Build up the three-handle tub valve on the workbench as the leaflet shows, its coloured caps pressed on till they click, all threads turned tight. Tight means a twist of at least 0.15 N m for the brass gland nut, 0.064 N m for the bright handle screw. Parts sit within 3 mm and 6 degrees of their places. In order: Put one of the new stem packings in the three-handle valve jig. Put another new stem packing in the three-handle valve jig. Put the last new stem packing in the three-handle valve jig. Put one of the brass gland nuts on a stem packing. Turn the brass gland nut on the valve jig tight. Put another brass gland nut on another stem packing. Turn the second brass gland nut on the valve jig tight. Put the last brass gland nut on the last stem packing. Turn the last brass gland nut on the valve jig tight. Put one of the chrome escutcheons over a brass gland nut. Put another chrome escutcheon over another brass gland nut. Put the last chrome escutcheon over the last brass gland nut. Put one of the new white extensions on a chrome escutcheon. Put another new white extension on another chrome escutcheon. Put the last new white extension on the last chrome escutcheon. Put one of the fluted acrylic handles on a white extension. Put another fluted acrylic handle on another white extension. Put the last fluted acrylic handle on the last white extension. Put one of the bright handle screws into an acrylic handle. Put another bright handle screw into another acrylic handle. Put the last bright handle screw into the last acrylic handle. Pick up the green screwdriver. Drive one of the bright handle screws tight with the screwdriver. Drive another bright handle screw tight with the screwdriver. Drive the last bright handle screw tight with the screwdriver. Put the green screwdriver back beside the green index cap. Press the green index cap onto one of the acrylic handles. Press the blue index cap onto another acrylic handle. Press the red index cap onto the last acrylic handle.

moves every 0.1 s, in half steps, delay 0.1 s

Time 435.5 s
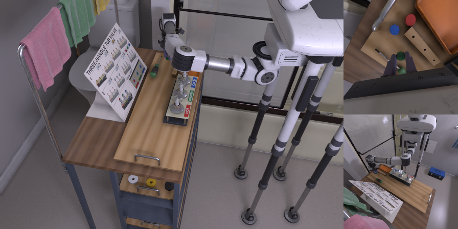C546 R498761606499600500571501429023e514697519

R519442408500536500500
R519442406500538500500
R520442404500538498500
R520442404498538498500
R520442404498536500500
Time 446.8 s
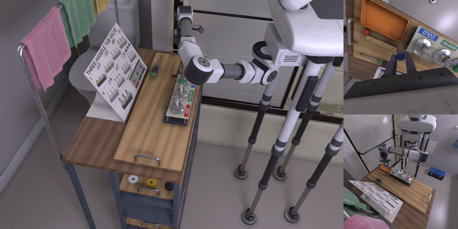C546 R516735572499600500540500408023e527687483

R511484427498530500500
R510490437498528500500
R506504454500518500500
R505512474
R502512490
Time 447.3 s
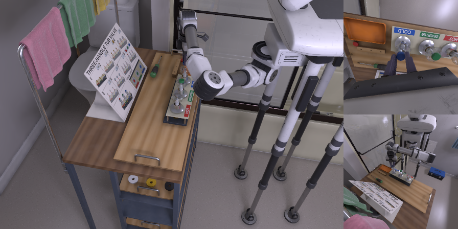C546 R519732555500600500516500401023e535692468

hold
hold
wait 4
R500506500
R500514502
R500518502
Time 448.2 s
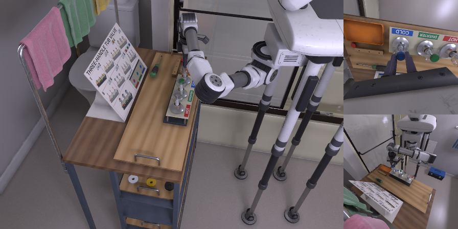C546 R519733554500600500516500401023e536693467

R500518500500502500500
R500518500
R500518500
R500524500
R500528500
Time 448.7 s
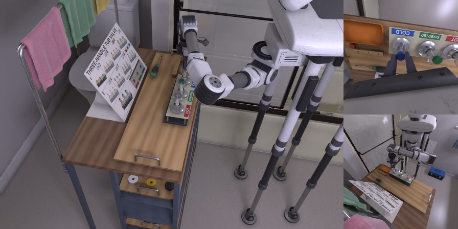C546 R519736554500600500515500401023e535694467

hold
hold
hold
R498514500
R498510500
R500504500
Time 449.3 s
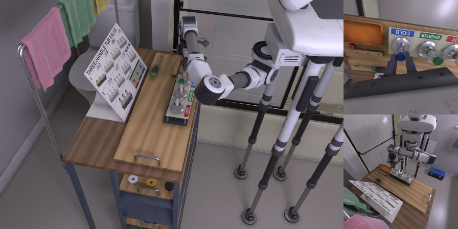C546 R519737554499600500515500401023e535695467

R500498500
hold
hold
hold
hold
R500498500500500500510
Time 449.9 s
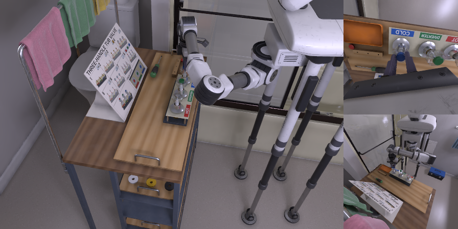C546 R519737554500600500515500401023e535695467

hold
hold
hold
R500492500
R500480500
R499472514
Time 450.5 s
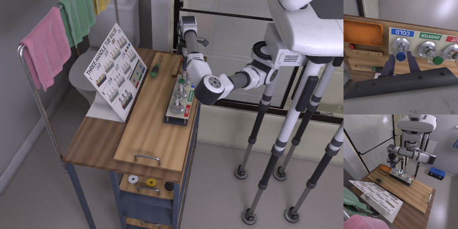C546 R519736554500600500515500401033e535694467

R500470543
R499484573500500500503
R499512595
R499536606
R499548608500500500500
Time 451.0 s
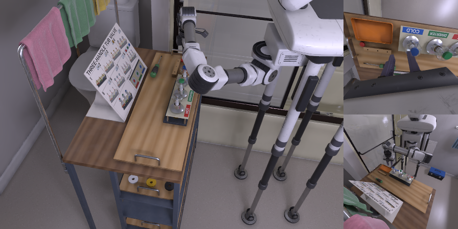C546 R519732567500600500515500401033e529689479

R499552606500500500503
R497554603
R497556603
R497556603
R500554602
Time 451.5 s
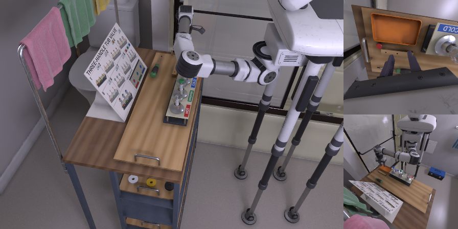C546 R518745593500600499515499401036e517691504

R500554591
R500550569
R499542540
R499526518
R499512504
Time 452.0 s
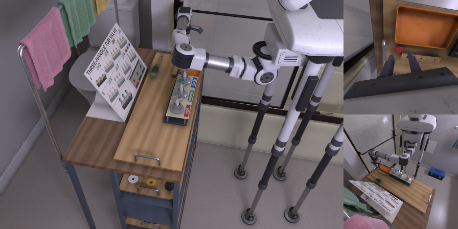C546 R518758613500600500515500401036e514697523

hold
hold
hold
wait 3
R500510500
R500520500
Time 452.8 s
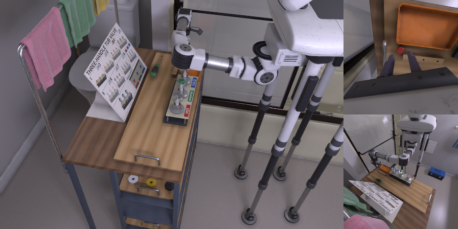C546 R518759613500600500515500401036e513698524

R500536502
R498546502
R498544500
R500530500
R502516500
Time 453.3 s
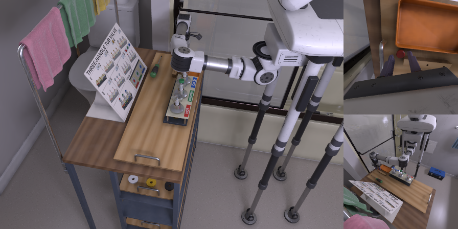C546 R518768613500600500515500401036e513702524

R500508500
hold
hold
R500500500500500500464
hold
hold
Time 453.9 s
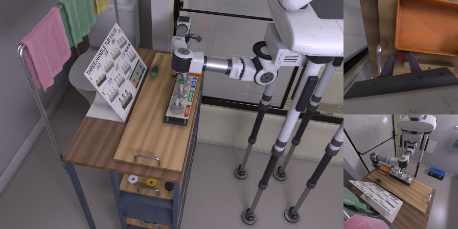C546 R518770613500600500515500401036e512703524

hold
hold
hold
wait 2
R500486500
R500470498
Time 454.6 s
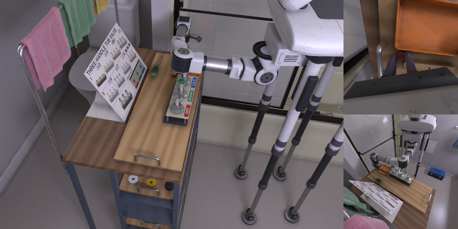C546 R518770613500600500515500401023e512703524

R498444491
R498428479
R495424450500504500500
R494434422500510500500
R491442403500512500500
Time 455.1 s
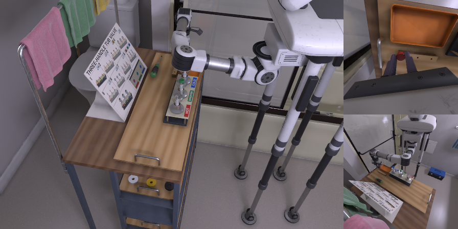C546 R517755607500600500514500401024e514697519

R490446401498510500500
R490446401498510500500
R492446401498510500500
R492446399500510500500
R492446399500510500500
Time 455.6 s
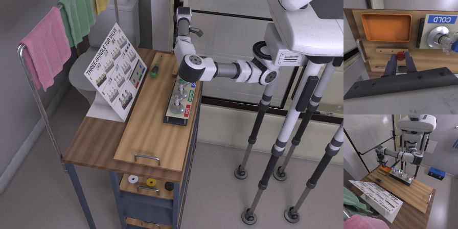C546 R515741582499600500504500400023e520691495

R490450399500510500500
R490456397498510500500
R491472393498510498500e556506417
R492486391498510498500e570490415
R490496388498510500500e579492415
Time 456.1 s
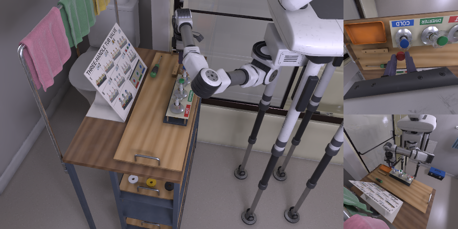C546 R513730555500600500495500400023e533691472

R490500386498510500500e586490420
R492502387500510500500e586496430
R492502387500510500500e583508436
R492500389500512500500e583504444
R492502389498510500500e584496454
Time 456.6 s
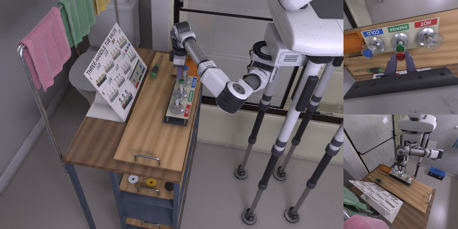C546 R511730527500600500486500401023e554690452

R491504395498510500500e574502463
R493508407498510500500e559518468
R495514436
R498518467
R500514490
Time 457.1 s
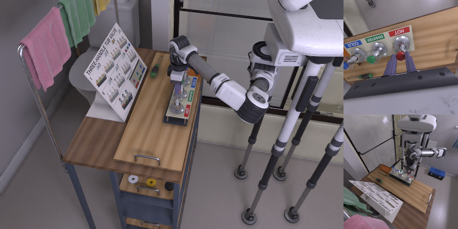C546 R509732505500600500479500402023e570693443

R498506498500500500500
hold
hold
hold
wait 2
R500508500
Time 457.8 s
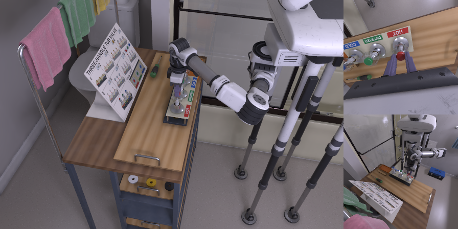C546 R509734504501600500479500402023e571694442

R500516500
R500522500
R500522500
R500522500
R498528500
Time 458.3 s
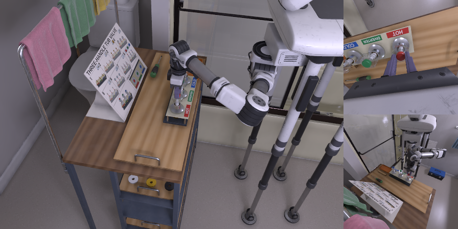C546 R509737504500600500479500402023e571695442

hold
R498524500
R500522500
hold
hold
hold
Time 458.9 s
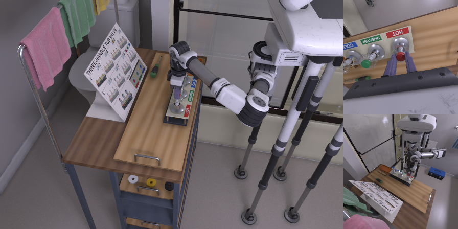C546 R509737504500600500479500402023e571696442

R500516500
R500510500
R500504500
R500498500
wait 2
R500496500500500500510
hold
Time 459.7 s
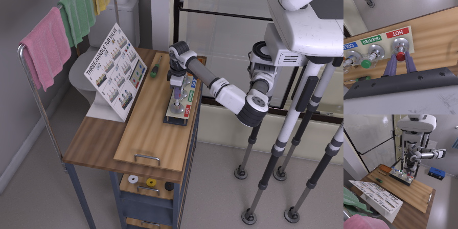C546 R509737504500600500479500402023e571696442

hold
R500498500
R500500500
R500490500
R500472500500500500522
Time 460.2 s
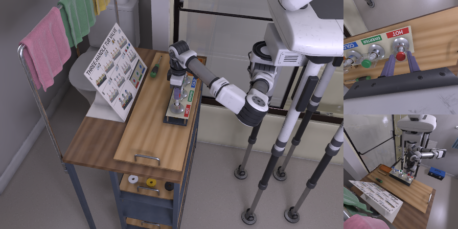C546 R509737504501600500479500402033e571696442

R504446499
R509424498
R517406497
R525398496500498500500
R527400495e520448512
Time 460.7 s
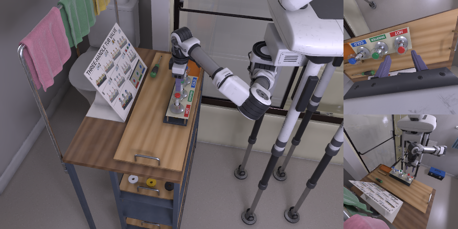C546 R511719504500600500479500402055e572689443

R525412494
R519436497
R513460498
R506482499
hold
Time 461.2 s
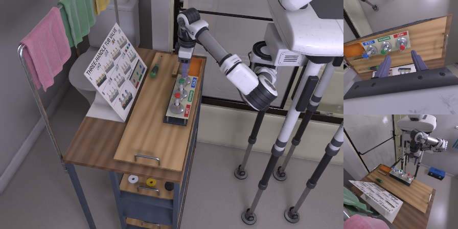C546 R516702503500600500480500402055e575680446

hold
hold
hold
hold
hold
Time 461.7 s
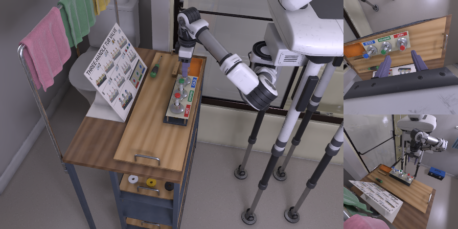C546 R516702503500600500480500402055e575679446

hold
hold
hold
